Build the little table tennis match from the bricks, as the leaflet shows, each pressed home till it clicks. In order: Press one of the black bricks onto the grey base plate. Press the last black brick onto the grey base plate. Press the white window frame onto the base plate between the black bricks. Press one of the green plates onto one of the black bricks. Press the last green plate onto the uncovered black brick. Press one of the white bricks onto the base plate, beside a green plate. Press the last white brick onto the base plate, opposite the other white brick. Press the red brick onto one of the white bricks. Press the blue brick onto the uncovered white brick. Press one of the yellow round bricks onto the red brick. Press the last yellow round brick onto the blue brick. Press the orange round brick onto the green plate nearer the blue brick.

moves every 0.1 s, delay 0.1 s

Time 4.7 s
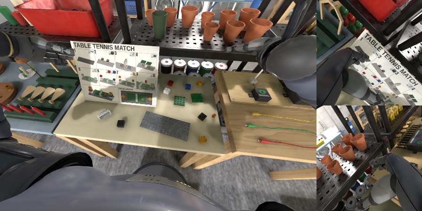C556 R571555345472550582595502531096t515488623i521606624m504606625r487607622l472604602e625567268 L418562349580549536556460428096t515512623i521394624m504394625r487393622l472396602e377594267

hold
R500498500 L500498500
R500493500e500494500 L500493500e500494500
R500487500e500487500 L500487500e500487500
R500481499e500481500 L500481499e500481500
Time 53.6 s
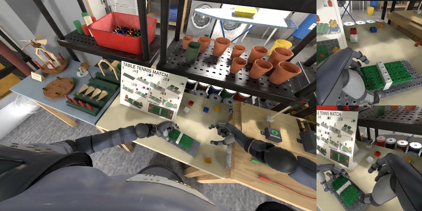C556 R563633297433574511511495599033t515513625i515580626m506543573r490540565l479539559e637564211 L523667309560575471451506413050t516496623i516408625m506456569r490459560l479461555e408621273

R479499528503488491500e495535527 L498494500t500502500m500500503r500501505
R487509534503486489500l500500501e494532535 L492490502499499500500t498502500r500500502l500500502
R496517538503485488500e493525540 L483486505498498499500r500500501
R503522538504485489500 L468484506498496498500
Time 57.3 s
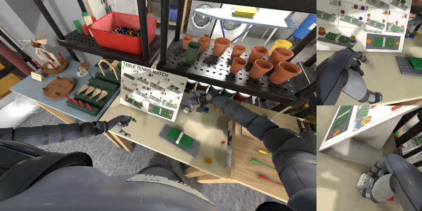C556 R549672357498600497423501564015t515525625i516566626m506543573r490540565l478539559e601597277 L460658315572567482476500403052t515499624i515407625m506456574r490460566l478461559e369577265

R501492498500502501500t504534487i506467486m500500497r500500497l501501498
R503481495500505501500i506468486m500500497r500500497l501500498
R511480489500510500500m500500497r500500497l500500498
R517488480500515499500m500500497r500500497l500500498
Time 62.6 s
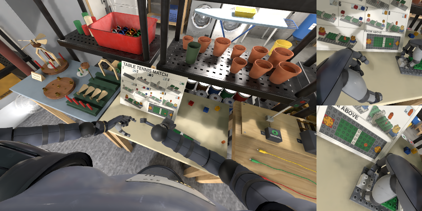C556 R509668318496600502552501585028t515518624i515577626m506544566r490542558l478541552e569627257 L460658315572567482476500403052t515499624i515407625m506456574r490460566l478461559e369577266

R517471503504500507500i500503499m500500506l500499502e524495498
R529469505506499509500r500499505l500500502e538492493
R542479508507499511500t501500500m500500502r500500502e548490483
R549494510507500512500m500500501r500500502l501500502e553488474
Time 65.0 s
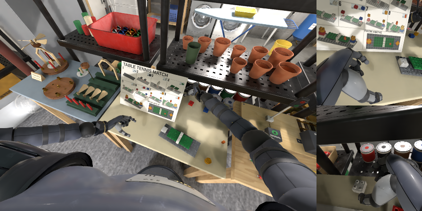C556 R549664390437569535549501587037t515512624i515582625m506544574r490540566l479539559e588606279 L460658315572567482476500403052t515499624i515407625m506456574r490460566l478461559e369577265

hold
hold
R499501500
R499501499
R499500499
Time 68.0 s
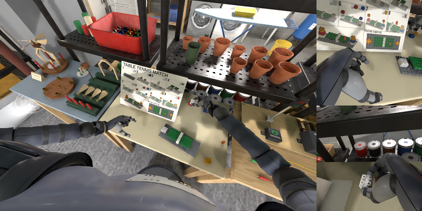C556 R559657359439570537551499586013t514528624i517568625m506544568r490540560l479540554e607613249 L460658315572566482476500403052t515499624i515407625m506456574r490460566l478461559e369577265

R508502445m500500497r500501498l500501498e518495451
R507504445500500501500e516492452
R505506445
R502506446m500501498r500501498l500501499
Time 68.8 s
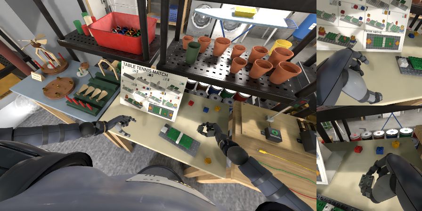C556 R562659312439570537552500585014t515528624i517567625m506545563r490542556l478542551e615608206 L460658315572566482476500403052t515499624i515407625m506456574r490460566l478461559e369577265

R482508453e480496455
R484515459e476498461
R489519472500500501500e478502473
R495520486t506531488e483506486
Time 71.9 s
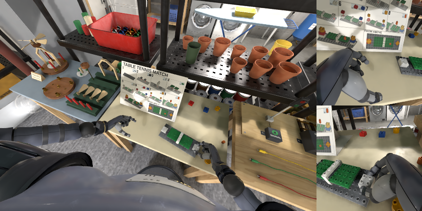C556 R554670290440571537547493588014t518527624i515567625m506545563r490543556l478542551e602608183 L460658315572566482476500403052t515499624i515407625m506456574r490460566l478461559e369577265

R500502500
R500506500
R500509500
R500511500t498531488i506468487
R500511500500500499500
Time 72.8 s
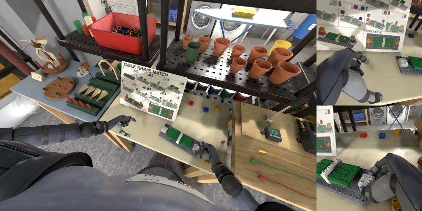C556 R555671291441570540546488588013t520528624i515567625m506545563r490543556l478542551e597610181 L460658316572567482476500403052t515499624i515407625m506456574r490460566l478461559e369577266

hold
R500504501496501501500t498524492i504476492
R500499501494501502500t499508498i501492498
R500499501495501502500t500499500i500501500e517493510
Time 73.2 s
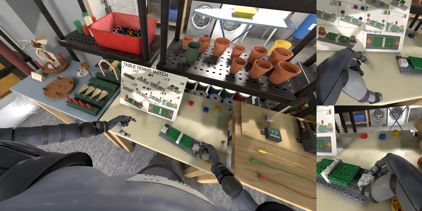C556 R555671290441570540546489588013t520528624i515568625m506545563r490543556l478542551e598610181 L460658316573566482476500403052t515499624i515407625m506456574r490460566l478461559e369577266

R500499500t501499500i500502500
R500498500t501498500i500503500
R500495500t501497500i500503500
R502486500t498487500i500512500m500499505r500498504l500498504
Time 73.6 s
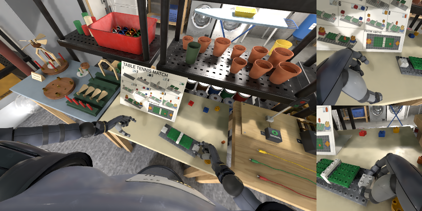C556 R554671290440571537547493588018t520525624i515571625m506545563r490543556l478542551e602608183 L460658315572567482476500403052t515499624i515407625m506456574r490460566l478461559e369577265

R504478501499500499500t497487500m500498507r500499504l500499503
R502476511498501499500t496490500i500507500m500498507r500498507l501498506
R499479524498502499500t497496500m500500506r500500504l501500503
R498485539498503499500m500501504r500500503l500500503
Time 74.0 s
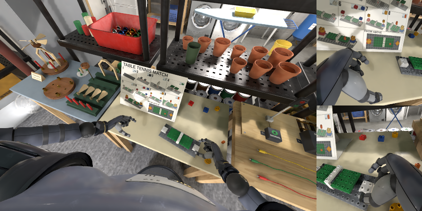C556 R555663292441572536547494588035t517512624i515582625m506543569r490541560l478540555e608605186 L460658315572567482476500403052t515499624i515407625m506456574r490460566l478461559e369577266

R499490549498503499500m500501503r500500502l500500502
R503492553498503499500r500500502
R508492553498503498500r500500502
R511493553498503498500l501500501
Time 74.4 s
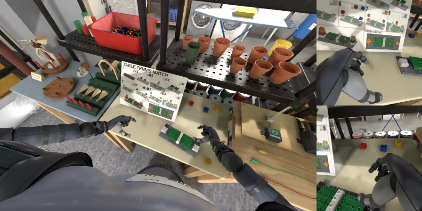C556 R555658311444574537551496586037t515511624i514582625m506543574r490541564l478540558e611611204 L460658315572567482476500403052t515499624i515407625m506456574r490460566l478461559e369577265

R512495553498503498500r500499501
R512498553497503499500r500499501e499505549
R512500553497503499500e497503549
R512502553498503498500e492502547
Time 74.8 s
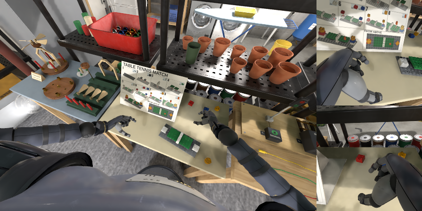C556 R560656334447577536554498584037t515511624i514582625m506543574r490540566l479540559e611615225 L460658315572567482476500403052t515499624i515407625m506456574r490460566l478461559e369577265

R512504552498503498500
R511506549498503498500
R509509544
R504512533499502499500
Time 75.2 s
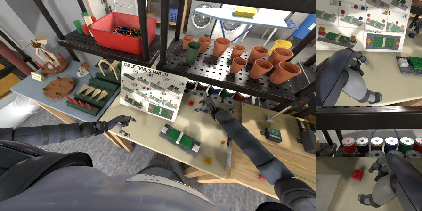C556 R565658356450579536558500582037t515511624i514582625m506543574r490540566l479540559e606616244 L460658315572567482476500403052t515499624i515407625m506456574r490460566l478461559e369577265

R502513521
R500508509
R500503502
hold
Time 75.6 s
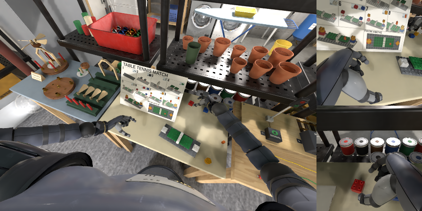C556 R566663366451580535559500581037t515511624i514582625m506543574r490540566l479540559e601616253 L460658315572567482476500403052t515499624i515407625m506456574r490460566l478461559e369577265

hold
R493509504t500504500i501495500
R487519508500499500500t500505500
R485522509t500505500i500495500
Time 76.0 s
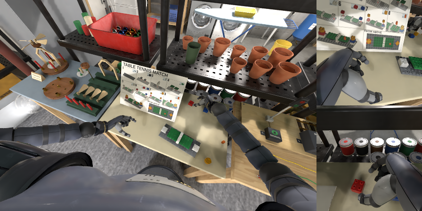C556 R565664367452580536559500581035t515512624i515581625m506543574r490540566l479540559e599617254 L460658315572567482476500403052t515499624i515407625m506456574r490460566l478461559e369577266

R489519508t500504500i500495500
R493511504t500504500
Rt500504500i500496500
Rt500504500i500496500
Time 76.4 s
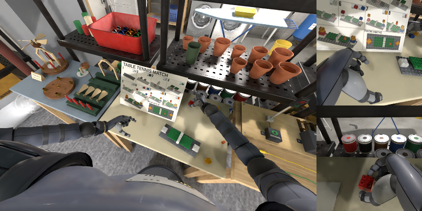C556 R560672370451580535558500581026t515518624i515574625m506543574r490540566l479540559e593619257 L460658315572567482476500403052t515499624i515407625m506456574r490460566l478461559e369577265

Rt500504500
Rt500504500i500496500
Rt500504500
Rt500504500i500497500
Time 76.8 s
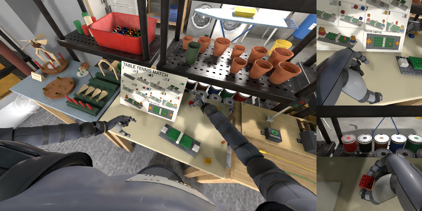C556 R560672370451580535558500581019t516522624i515570625m506543574r490540566l479540559e593619257 L460658315572567482476500403052t515499624i515407625m506456574r490460566l478461559e369577265

Rt500504500i500496500
Rt500505499i501495499
R500499499t501518495i502482495m500500497r500500497l500500498
R498490495t502529490i504472489e508498496
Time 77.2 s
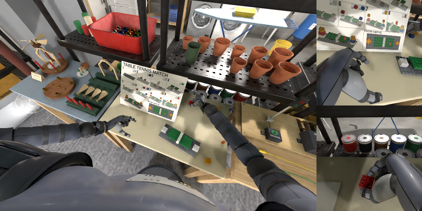C556 R560672370451580535558500581016t516525624i516568625m506543574r490540566l479540559e593619257 L460658315572567482476500403052t515499624i515407625m506456574r490460566l478461559e369577265

R495480488t503531488i505469487m500500497r500500497l501500497
R489477474500499500500t503532488i506468487m500500497r500500497
R484481460m500500497l501501498
R482487453500498500500m500500497r500500497l500500498
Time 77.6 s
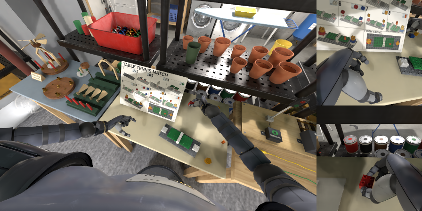C556 R557664362451580535558500581014t516527624i515567625m507544570r490540562l479540556e597619252 L460658315572566482476500403052t515499624i515407625m506456574r490460566l478461559e369577265

R480492452m500500497l500500498e508505465
R478496453500498500500t503533487m500500497r500501497l500500498
R476497454
R474495456m500500497r500501498l500501498
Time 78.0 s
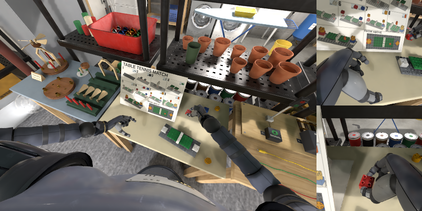C556 R548661342451580534556499583014t516527624i515566625m507544566r490540559l479540553e600622237 L460658315572567482476500403052t515499624i515407625m506456574r490460566l478461559e369577265

R469494458500498500500e493506474
R462494466i506468486m500501498r500501498
R457493474
R452492480499498501500
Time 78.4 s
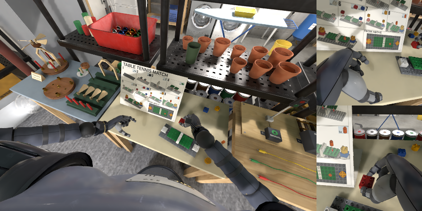C556 R534658325450580533555499584014t516527624i515567625m507544563r490541557l478541552e596625225 L460658315572567482476500403052t515499624i515407625m506456574r490460566l478461559e369577266

R451493484r499502499l500501499e469513501
R456500488
R463508491500499500500
R477516495
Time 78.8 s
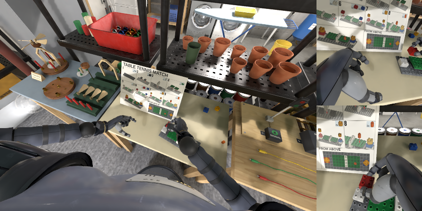C556 R515657319449580532554500584014t516527624i515567625m507545563r490543556l478542551e583631224 L460658315572567482476500403052t515499624i515407625m506456574r490460566l478461559e369577265

R489519498500499500500
R497513499
hold
hold
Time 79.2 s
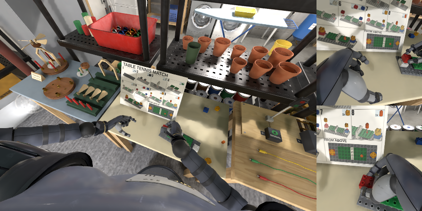C556 R510663317449580532553500585014t515527624i515567625m507545563r490543556l478542551e577633222 L460658315572567482476500403052t515499624i515407625m506456574r490460566l478461559e369577265

hold
R501502501501500501500
R502503501
R502503501501500501500
R501502501
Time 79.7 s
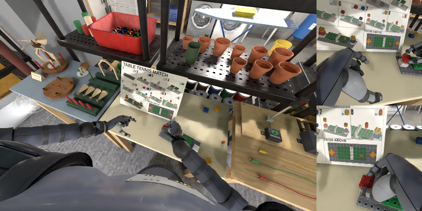C556 R510664318448579532553500585014t515527624i515567625m507545563r490543556l478542551e577633222 L460658315572567482476500403052t515499624i515407625m506456574r490460566l478461559e369577265

R500503500
R500504500
R500507500
R500510500e501500501
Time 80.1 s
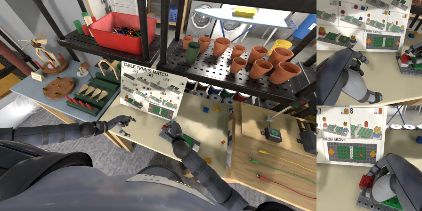C556 R510665318448579533553499585014t516527624i515566625m507545563r490543556l478542551e577633222 L460658315572567482476500403052t515499624i515407625m506456574r490460566l478461559e369577265

R500512499
R501513500
R500512500501500498500 L500500501
R499512499503501496500
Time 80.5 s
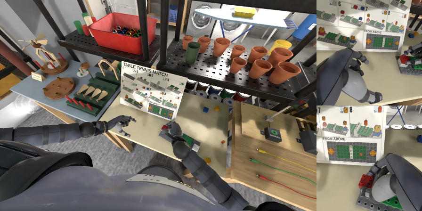C556 R510666319447578534552498585014t517526624i516566625m507545563r490543556l478542551e578633222 L460658316572567482476500403052t515499624i515407625m506456574r490460566l478461559e369577266

R499512499502501496500
hold
hold
R500505501496500501500t500525492i503476491
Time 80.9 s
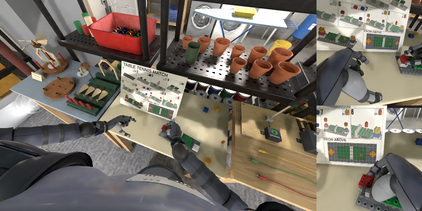C556 R510666319450578537552493585014t518527624i516567625m507545563r490543556l478542551e577633221 L460658316572567482476500403052t515499624i515407625m506456574r490460566l478461559e369577266

R501500501494500502500t500509498i501491498
R501499501495501501500t500499500i501500500
R501499500t501498500i501502500
R500498500t501498500i500503500
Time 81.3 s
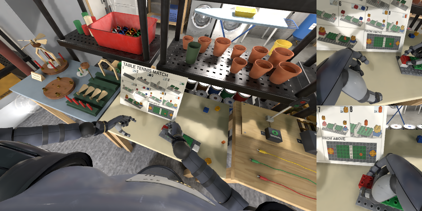C556 R510666318448579533553500585017t517525624i516568625m507545563r490543556l478542551e578633221 L460658315572566482476500403052t515499624i515407625m506456574r490460566l478461559e369577265

R500495500t501497500i500504500
R503487499t499488500i499512500m500499505r500498504l501498504
R509480498500499501500t498488500m500498507l500499503e513496502
R517479498m500498507r500498507l501498506e522493502
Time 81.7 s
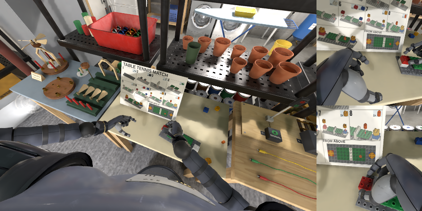C556 R511662317448579533553500585029t517517624i515577625m507544566r490542558l478541553e578633221 L460658315572566482476500403052t515499624i515407625m506456574r490460566l478461559e369577265

R526484501501499501500m499500506r500500504l500499503
R537493508501499502500t499499500i500501500r500500504l500500503
R546500515501499502500m500501503l500500502
R550503518501498502500r500500502e541479504
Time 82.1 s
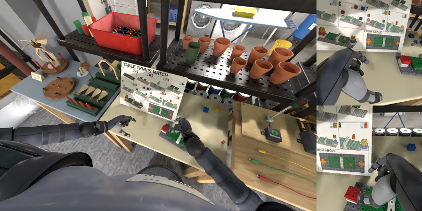C556 R524657320446578533552500586036t516511624i515582625m506543573r490541564l478540557e589629222 L460658315572566482476500403052t515499624i515407625m506456574r490460566l478461559e369577266

R550504519501498502500l501500501e540477506
R550503520501499502500r500499501l501500501e536477507
R549502521501499502500r500499501e532477508
R549502522501499502500e529476510
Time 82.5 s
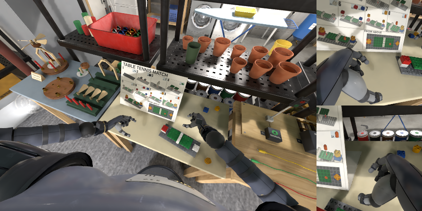C556 R545658328443575532550500587036t515511624i515582625m506543574r490541565l479540559e605619224 L460658315572567482476500403052t515499624i515407625m506456574r490460566l478461559e369577265

R549502523501499502500e526475511
R548503523501499502500e524475514
R547503523501498502500
R547503523501498502500
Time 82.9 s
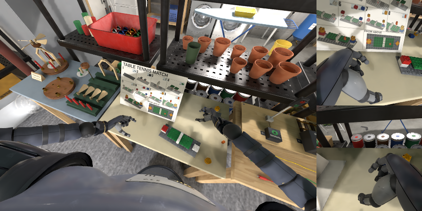C556 R566659338440573532548500588036t515511624i515582625m506543574r490540566l479540559e617609229 L460658315572567482476500403052t515499624i515407625m506456574r490460566l478461559e369577265

R547503524
R544505523501499501500
R539507522501499502500
R529510518
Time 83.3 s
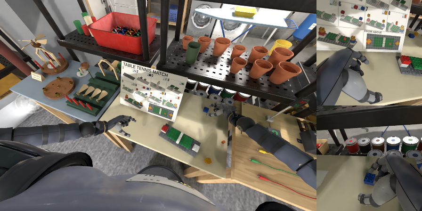C556 R585661348437571532546500589036t515511624i515582625m506543574r490540566l479540559e624597239 L460658315572567482476500403052t515499624i515407625m506456574r490460566l478461559e369577265

R517511513
R506508506500500500500
R502503501
hold
